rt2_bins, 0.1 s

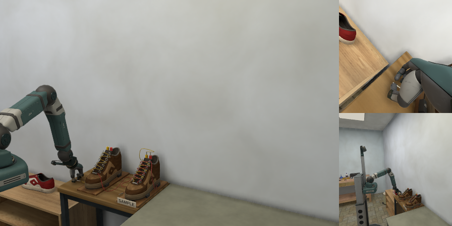R 568 213 -4, 0 0 -100, 93 36 0, 4, tips 18 33 107, 18 61 108, 7 44 73. Camera -510 -1370 876, 74 62 -25, 64 -77 0

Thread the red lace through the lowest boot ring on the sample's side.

0 127 124 149 128 128 126 219 128 125 128 128 131 128 128 128 128
